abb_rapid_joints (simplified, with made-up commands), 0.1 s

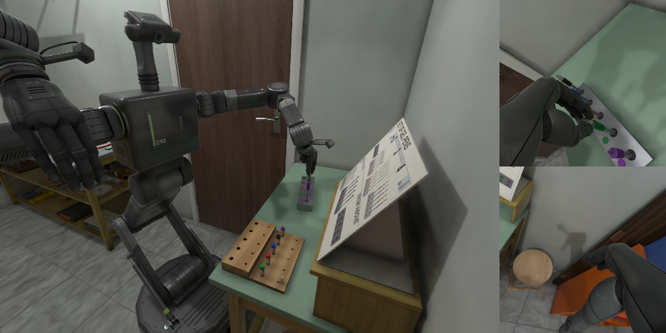R joints 110 80 -64 118 -90 98 -143, 370 -362 436, 0 0 -100, 100 0 0, 96, tips 15 -12 123, 21 106 124, 4 106 125, -13 107 122, -28 104 102. L joints 100 52 -114 99 70 -103 144, 453 388 151, -1 3 -100, 12 -99 -3, 1, tips 14 -37 125, 24 -54 126, 6 -53 125, -10 -43 58, -22 -41 52. Torso joints 297. Base. Camera 797 -464 589, -56 72 -42, 79 61 -2
T_ROB_R: MoveAbsJ [109.6,79.8,-63.7,117.8,-89.5,97.9,-142.7], v10, fine, tool0;
T_ROB_R: g_MoveTo 96.0;
T_ROB_R: Set_thumb [14.9,-12.0,123.1];
T_ROB_R: Set_index [21.1,105.7,124.2];
T_ROB_R: Set_middle [3.9,106.3,125.3];
T_ROB_R: Set_ring [-12.5,106.7,121.6];
T_ROB_R: Set_little [-28.2,104.4,102.2];
T_ROB_L: MoveAbsJ [100.0,51.7,-114.1,98.8,69.6,-103.0,143.8], v10, fine, tool0;
T_ROB_L: g_MoveTo 1.4;
T_ROB_L: Set_thumb [14.0,-37.1,124.7];
T_ROB_L: Set_index [23.8,-54.0,125.6];
T_ROB_L: Set_middle [6.1,-53.2,125.4];
T_ROB_L: Set_ring [-9.7,-42.6,57.6];
T_ROB_L: Set_little [-22.0,-41.4,52.3];
Set_torso [297.3];
Set_base [0.0,0.0,0.0];

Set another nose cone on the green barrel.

T_ROB_L: MoveAbsJ [99.1,51.8,-114.4,99.0,68.5,-101.9,143.7], v50, fine, tool0;
T_ROB_L: g_MoveTo 0.0;
T_ROB_L: Set_thumb [15.4,-45.4,122.5];
T_ROB_L: Set_index [22.7,-48.8,124.1];
T_ROB_L: Set_middle [6.0,-50.3,124.3];
T_ROB_L: Set_ring [-9.7,-42.5,57.9];
T_ROB_L: Set_little [-21.7,-40.9,52.6];
Set_base [-0.1,-0.1,0.0];
